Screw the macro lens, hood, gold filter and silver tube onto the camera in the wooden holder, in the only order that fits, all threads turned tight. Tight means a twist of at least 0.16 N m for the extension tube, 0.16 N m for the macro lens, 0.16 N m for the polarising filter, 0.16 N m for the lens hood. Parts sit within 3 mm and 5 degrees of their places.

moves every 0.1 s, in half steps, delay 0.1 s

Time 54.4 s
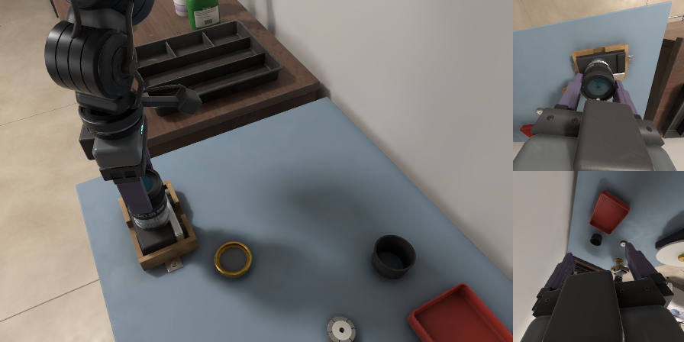C549 R578582275482585550453537420094e548515182 L458607337500600500486500599058e409509386

L499500501500610500500
L499500501500610500500
L499500501500610500500
L499500501500610500500
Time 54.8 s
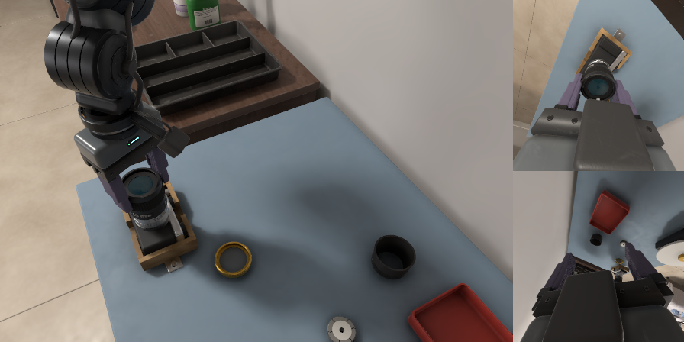C549 R578582275482585550453537420094e547515182 L458607337500600500572500570058e411508387

L499500501500602500500
L499500501500562500500
L499500501500522500500
hold
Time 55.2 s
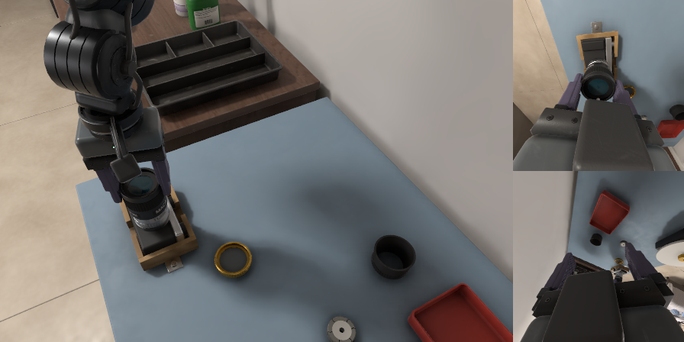C549 R578582275482585550453537420094e547515182 L458607337500600500598500518058e412507388

hold
L499500501500498500510
L499500501500496500500
L499500501500492500500
L499500501500480500500
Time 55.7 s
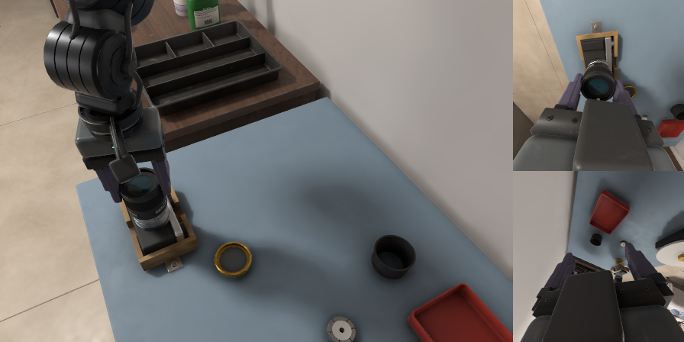C549 R578582275482585550453537420094e548515182 L458607337500600500598500518058e412507388

L500500500500444500500
L501500499500408500500
L501500499500394500500e499502499
L500500500500392500500
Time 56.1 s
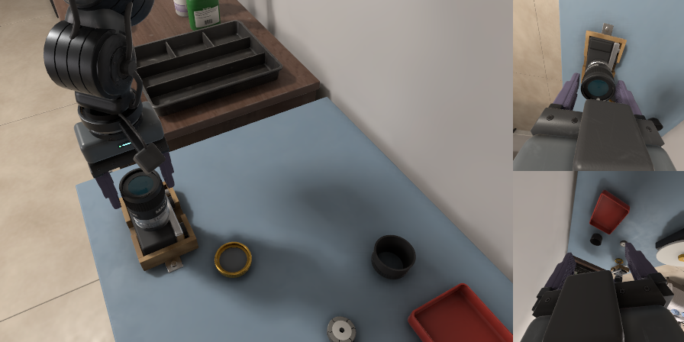C549 R578582276482585550453537420094e547515182 L458607337500600500583500556068e411507387

L503500500500390500500
L500500500500390500500
L500500500500390500500
L500500500500390500500
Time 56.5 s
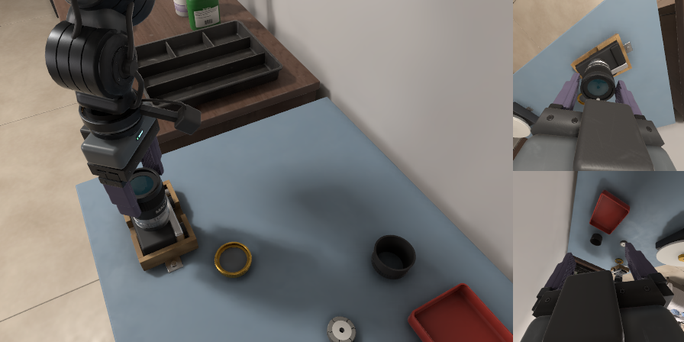C549 R578582275482585550453537420094e547515182 L458607337500600500515500599068e410508386

L500500500500390500500
L500500500500390500500
L500500500501390501500
L500500500501390501500
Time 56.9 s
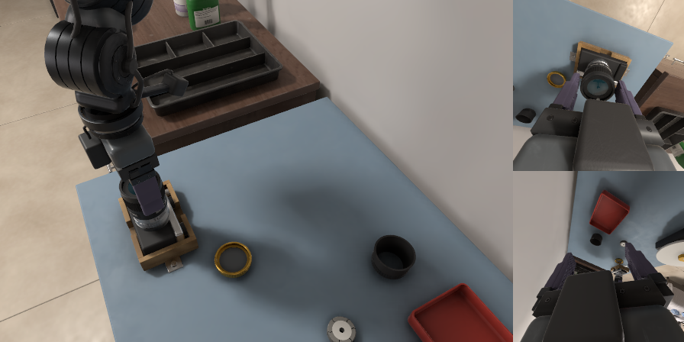C549 R578582275482585550453537420094e547515182 L458607337500600500436500577068e408510385

L501500499500390500500
L500500500500392500500e496504499
L500500500500392500500
L500500500500390500500
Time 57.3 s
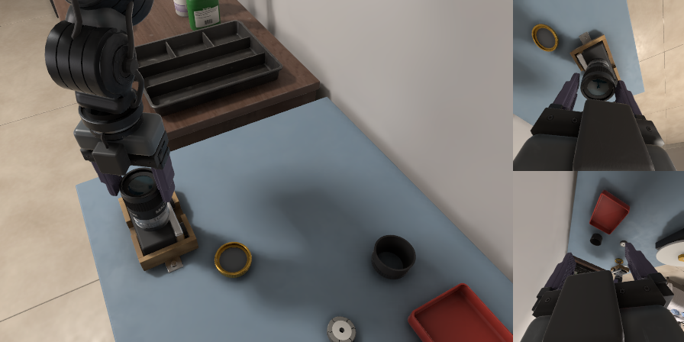C549 R578582275482585550453537420094e547515182 L458607337500600500400500505068e406511384

L499500499500390500500
L500500500500390500500
L500500500500390500500
L500500500500390500500
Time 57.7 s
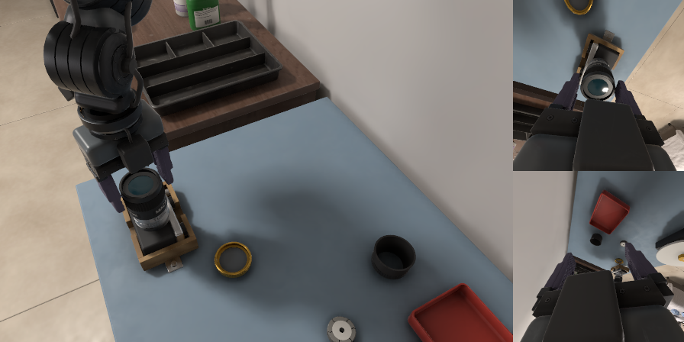C549 R578582275482585550453537420094e548515182 L458607337500600500430500429068e405513383

L500500500500390500500
L500500500499390501500e499504496
L501500501499390501500
L500500500500390500500
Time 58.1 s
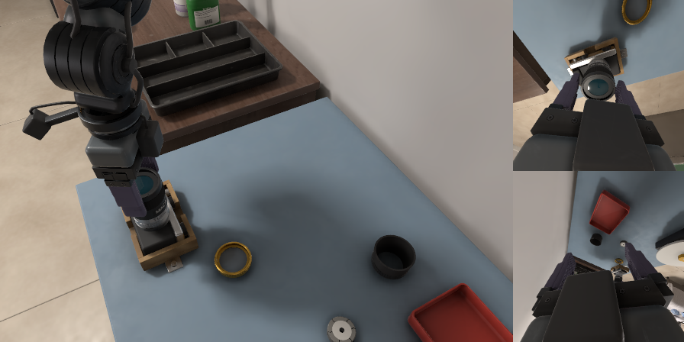C549 R578582275482585550453537420094e548515182 L458607337500600500506500400068e403514382

L499500499501392501500
L500500500500398500500
L501500501500436500500
L499500501500478500500
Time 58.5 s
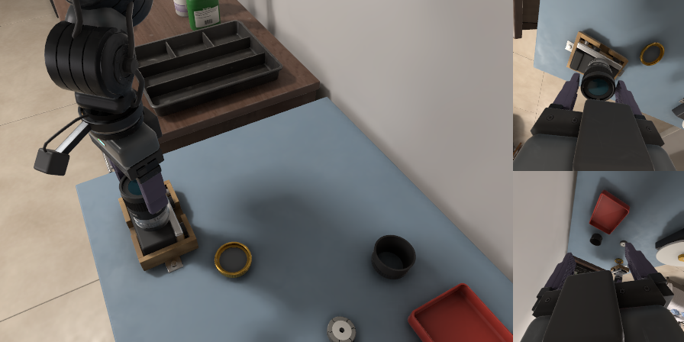C549 R578582275482585550453537420094e547515182 L459607337500600500577500436068e402516381

hold
hold
L500500500500502500482
L500500500500504500500
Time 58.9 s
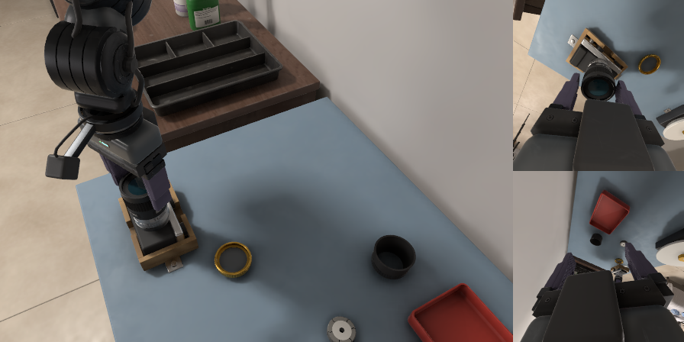C549 R578582275482585550453537420094e547515182 L458607337500600500583500444068e401516380

L500500500500508500500
L500500500500520500500
L500500500500554500500
L500500500500590500500
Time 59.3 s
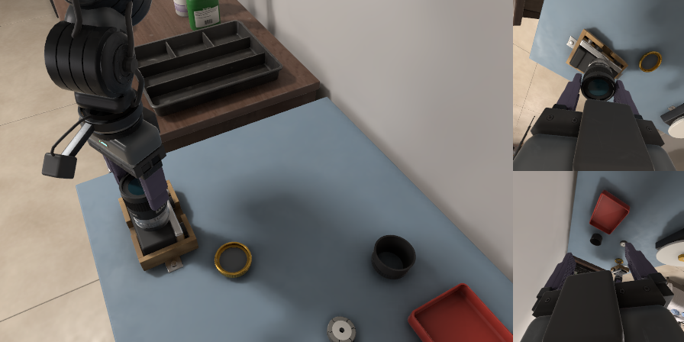C549 R578582275482585550453537420094e547515182 L458607337500600500578500437058e401516380

L500500500500606500500
L499500501500608500500
L499500501500608500490
L499500501500608500500e513488510
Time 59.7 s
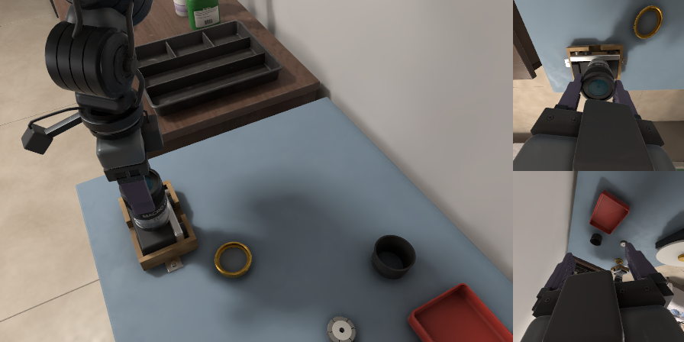C549 R578582275482585550453537420094e547515182 L458607337500600500515500401058e403514382

L499500501500608500500
L499500501500608500500
L499500501500608500500
L499500501500608500500
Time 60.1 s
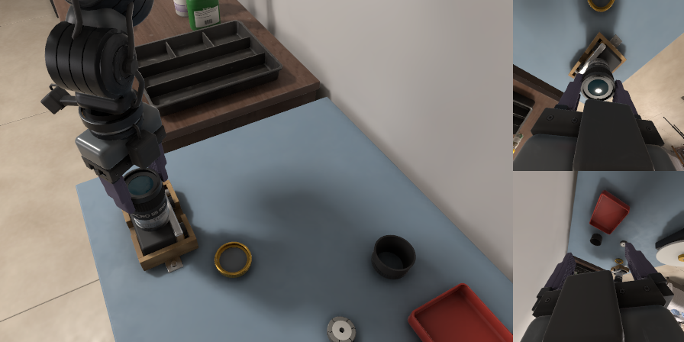C549 R578582275482585550453537420094e547515182 L458607336500600500437500422058e405513383

L499500501500608500500
L499500501500608500500
L499500501500608500500
L500500503500608500500
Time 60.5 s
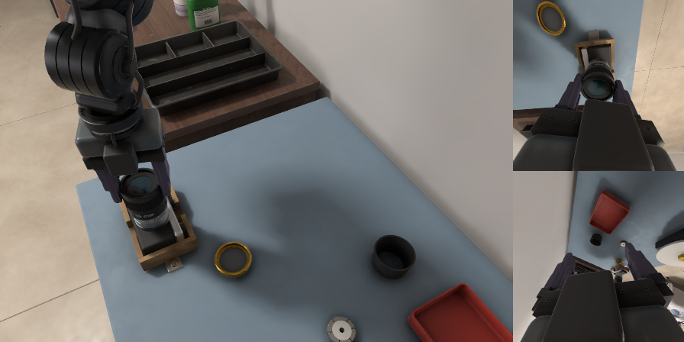C549 R578582275482585550453537420094e547515182 L458607336500600500400500493057e406511384

L500500503500608500500
L500500503500608500500
L499500501500608500500
L499500501500608500500
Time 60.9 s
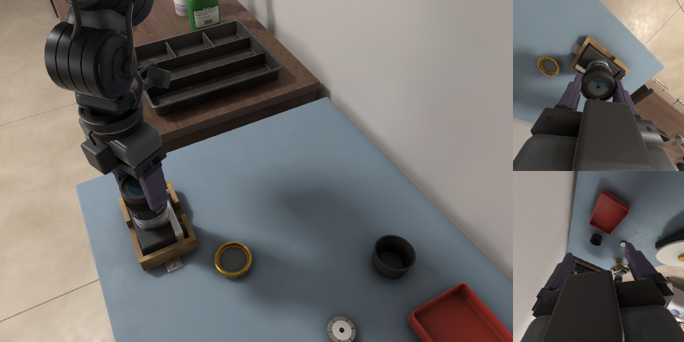C549 R578582275482585550453537420094e547515182 L458607337500600500427500568057e408510385

L500500500500610500500
L500500500500608500500e513490507
L500500500500608500500
L500500500500608500500
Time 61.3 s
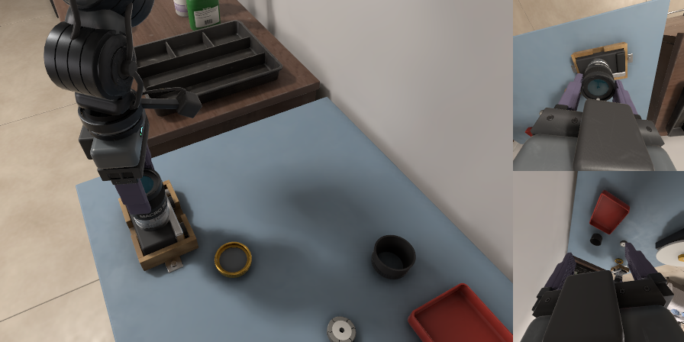C549 R578582276482585550453537420094e547515182 L458607337500600500501500600057e409509386

L500500500500608500500
L500500503500610500500
L500500503500610500500
L500500503501608501500
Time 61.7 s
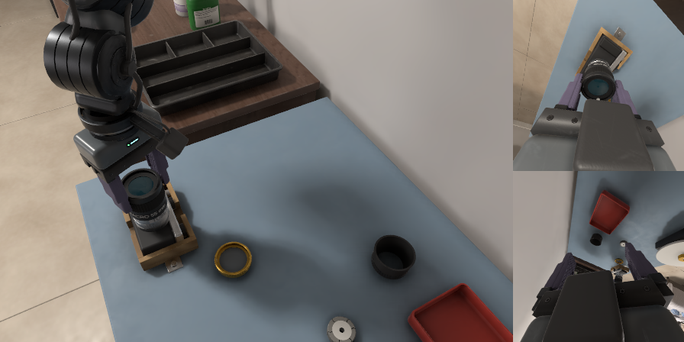C549 R578582275482585550453537420094e548515182 L458607336500600500572500569057e411507387

L501500501500570500490
L501500499500528500493
L500500500500508500500
hold
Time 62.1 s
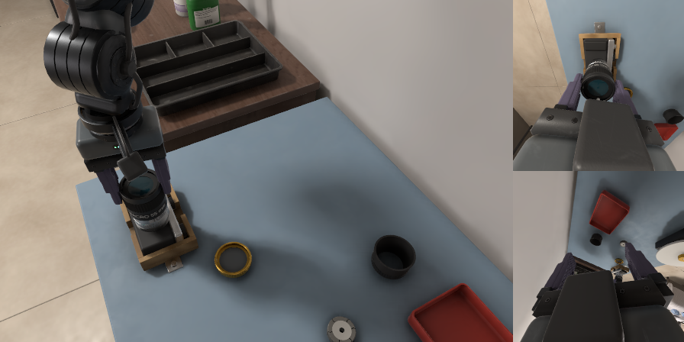C549 R578582275482585550453537420094e547515182 L458607337500600500596500526058e412507388

hold
hold
hold
L500500500500504500510
hold
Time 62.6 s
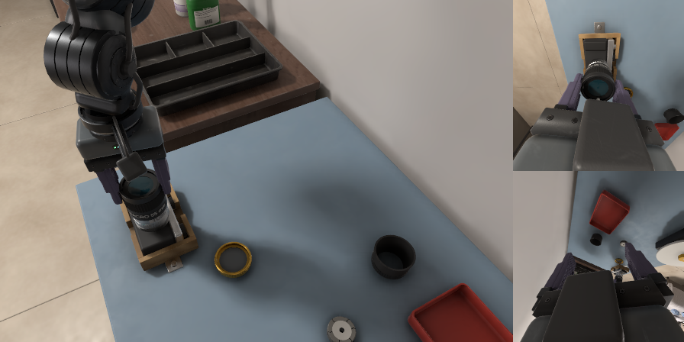C549 R578582275482585550453537420094e547515182 L458607337500600500597500526065e412507388

hold
hold
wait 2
L500476500500476500514
L503450500500454500500
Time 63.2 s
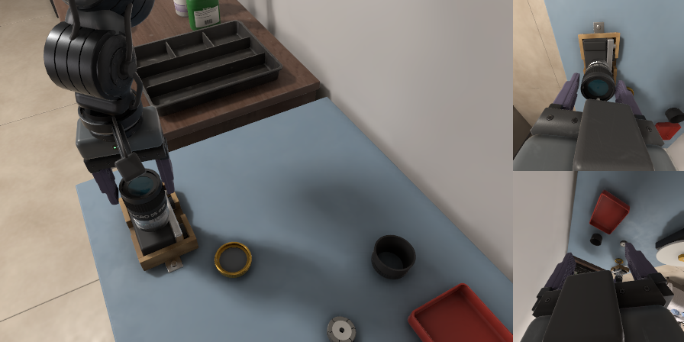C549 R578582275482585550453537420094e547515182 L458607337500600500597500524068e412507388

L514446494500448500500
L530458487500446500500
L548496477499446501500
L561532473499448501500
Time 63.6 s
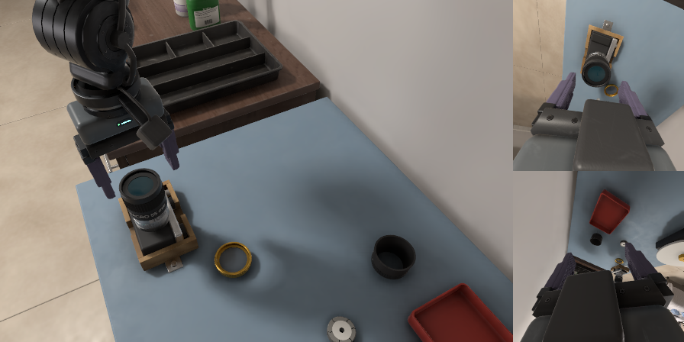C549 R578582276482585550453537420094e547515182 L461597335500600500581500558082e415506388

L565550472500448500500
L562556472501446499500
L561558470500446500500
L559556472500448500500
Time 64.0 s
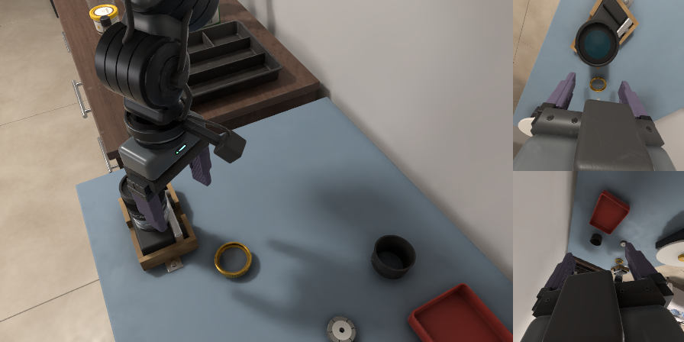C549 R578582276482585550453537420094e547515182 L475606329500600500551500586082e427517382

L557552474501448499500
L551546477501448499500
L538534484500450500500
L523520491500456500500
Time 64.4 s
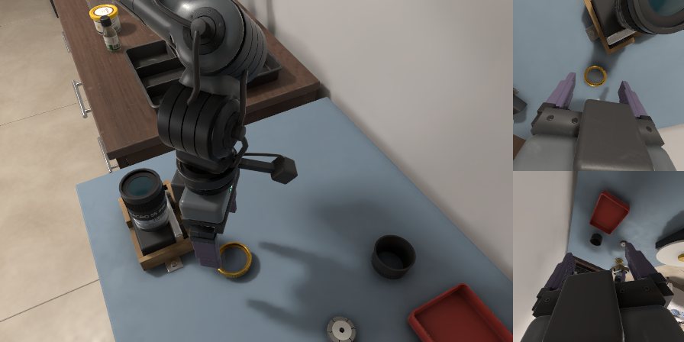C549 R578582275482585550453537420094e548515182 L487618324500600500513500599082e437527373

L508510497501474499500
L501502499
hold
L500500500499500499500
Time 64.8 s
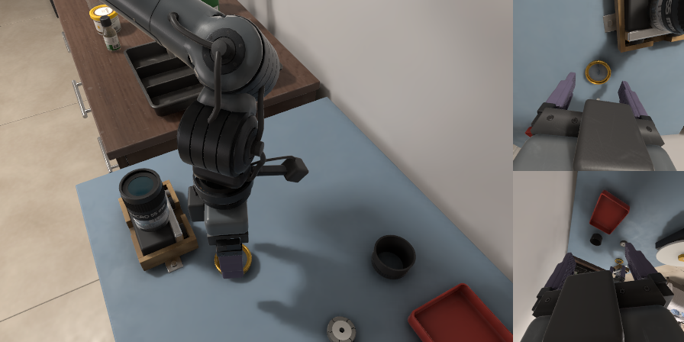C549 R578582275482585550453537420094e547515182 L490621322500600500492500600082e438529371

L500500500
hold
hold
L500512500501500501492
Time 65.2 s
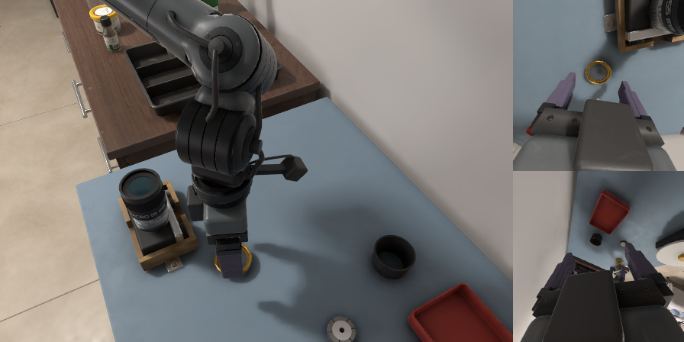C549 R578582276482585550453537420094e547515182 L490621322501600500492500600082e437529371

L500524500
L500528497
L500528500
L500528500
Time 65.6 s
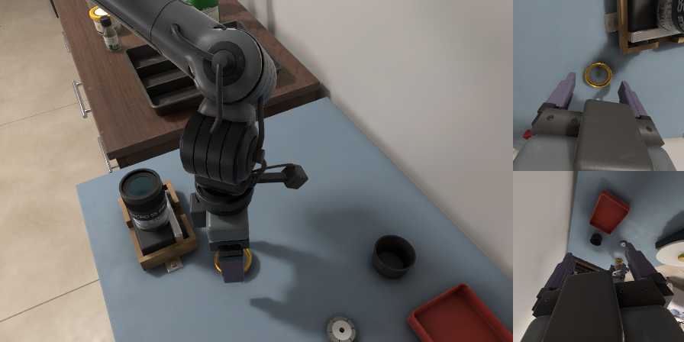C549 R578582275482585550453537420094e547515182 L490625322500600500492500600075e438530369

L500528500
L499522499
L500514500
L500508500
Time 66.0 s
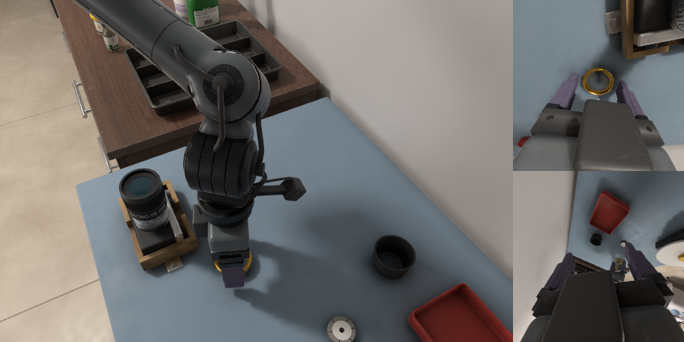C549 R578582275482585550453537420094e547515182 L490630322500600500492500600074e438532368

hold
L500500500
hold
L500500500500500500460
L500500500500500500460
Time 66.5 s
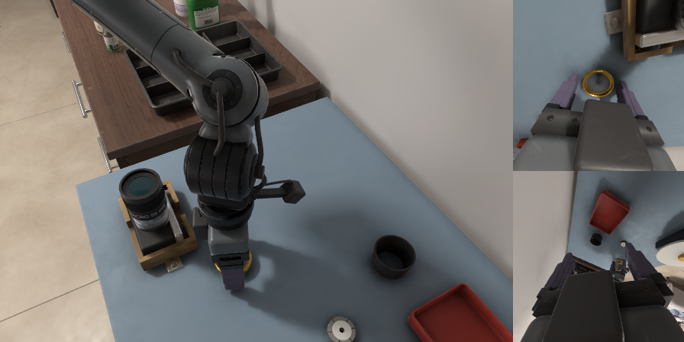C549 R578582275482585550453537420094e547515182 L490632322500600500492500600074e438532368

L500500500500500500460
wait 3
L500500500500500500460
L500500500500500500460
L500496500500496500490
